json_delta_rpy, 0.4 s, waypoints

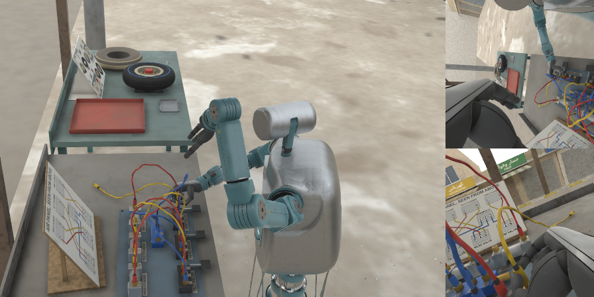R 487 -79 914, 20 89 -40, 98 -19 7, 2, tips 17 34 106, 18 58 107, 6 45 63. L 388 277 1392, 58 5 -81, 0 100 6, 96, tips 15 12 123, 21 -106 124, 4 -106 125. Base. Camera 198 1617 2153, 6 -87 -49, -99 -11 7

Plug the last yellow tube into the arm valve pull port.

{"right": {"position": {"x": 0.0, "y": 0.0, "z": -4.0}, "rotation": {"roll": 0.0, "pitch": -0.1, "yaw": 0.0}, "grip": 0.00, "thumb": {"thumb_x": 1.1, "thumb_y": 11.0, "thumb_z": -5.4}, "index": {"index_x": 2.5, "index_y": -11.1, "index_z": -6.5}, "middle": {"middle_x": 0.0, "middle_y": -0.2, "middle_z": 0.2}}, "left": {"position": {"x": 0.8, "y": -0.2, "z": 0.2}, "rotation": {"roll": 0.1, "pitch": 0.5, "yaw": 0.0}}, "base": {"forward": 0.3, "left": -0.5, "turn_left": 0.0}}
